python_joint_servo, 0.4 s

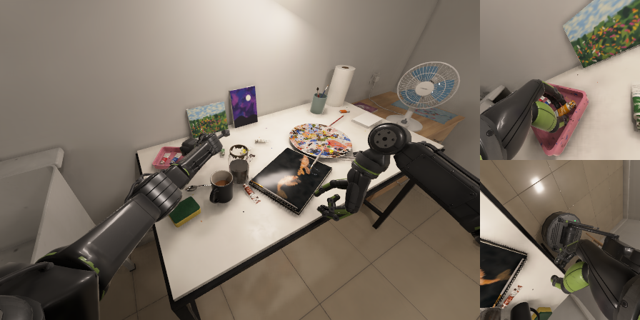R joints 71 32 -64 83 97 -101 172, 494 -94 147, 10 74 -66, -60 -49 -64, 24, tips 15 27 124, 24 67 125, 6 66 125, -10 40 66, -22 39 60. L joints 62 14 -41 27 -13 -67 88, 698 414 24, 17 25 -95, -37 -88 -30, 17, tips 16 -29 124, 24 -61 126, 6 -62 125, -10 -43 56, -22 -42 51. Torso joints 362. Camera 105 24 589, 73 21 -65, 28 -96 0
right.servo_j([1.247, 0.555, -1.118, 1.445, 1.686, -1.763, 2.999])
right.gripper.move(0.024)
right.move_thumb(0.015, 0.027, 0.124)
right.move_index(0.024, 0.067, 0.125)
right.move_middle(0.006, 0.066, 0.125)
right.move_ring(-0.010, 0.040, 0.066)
right.move_little(-0.022, 0.039, 0.060)
left.servo_j([1.080, 0.249, -0.716, 0.466, -0.220, -1.165, 1.532])
left.gripper.move(0.017)
left.move_thumb(0.016, -0.029, 0.124)
left.move_index(0.024, -0.061, 0.126)
left.move_middle(0.006, -0.062, 0.125)
left.move_ring(-0.010, -0.043, 0.056)
left.move_little(-0.022, -0.042, 0.051)
torso.move(0.362)

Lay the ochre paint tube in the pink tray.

right.move_thumb(0.016, 0.028, 0.124)
right.move_little(-0.021, 0.039, 0.059)
left.servo_j([1.077, 0.255, -0.715, 0.479, -0.219, -1.172, 1.529])
left.move_thumb(0.016, -0.028, 0.125)
left.move_index(0.024, -0.062, 0.126)
left.move_middle(0.006, -0.063, 0.125)
left.move_ring(-0.011, -0.042, 0.057)
